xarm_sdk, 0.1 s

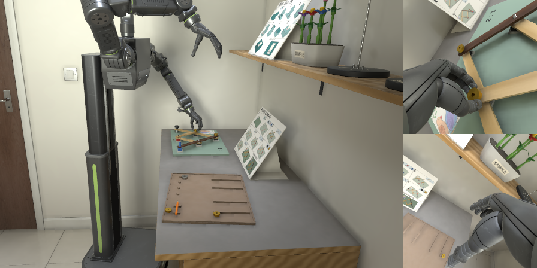R 453 -305 582, 0 0 -100, 100 0 0, 81, tips 13 -10 103, 18 89 104, 3 90 105, -11 90 102, -24 88 86. L 343 435 60, 0 0 -100, -95 32 0, 18, tips 13 -22 104, 20 -53 105, 5 -52 105, -8 -34 48, -18 -35 43. Base. Camera 552 -1537 657, -8 95 -30, 99 10 3
right.set_servo_cartesian([452.9, -305.5, 581.7, -179.9, 0.0, 90.0])
right.set_gripper_position(850)
right.move_thumb(12.6, -10.4, 103.3)
right.move_index(17.7, 89.0, 104.3)
right.move_middle(3.3, 89.6, 105.3)
right.move_ring(-10.5, 89.9, 102.2)
right.move_little(-23.7, 87.8, 85.8)
left.set_servo_cartesian([343.1, 435.0, 60.1, 179.9, 0.1, -108.6])
left.set_gripper_position(188)
left.move_thumb(13.1, -22.2, 104.2)
left.move_index(19.7, -52.9, 105.4)
left.move_middle(4.8, -52.2, 105.2)
left.move_ring(-8.0, -34.3, 47.6)
left.move_little(-18.2, -35.0, 42.6)
base.move(0.0, 0.0, 0.0)

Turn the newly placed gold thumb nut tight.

right.set_servo_cartesian([453.4, -305.4, 581.5, -179.8, 0.0, 90.0])
left.set_servo_cartesian([343.1, 435.5, 59.4, 179.9, 0.1, -108.6])
left.set_gripper_position(33)
left.move_thumb(13.1, -26.7, 103.7)
left.move_index(19.6, -50.5, 104.9)
left.move_middle(4.7, -50.2, 104.7)
left.move_ring(-8.1, -34.0, 47.9)
left.move_little(-17.9, -34.8, 42.7)
base.move(0.0, 0.1, 0.0)
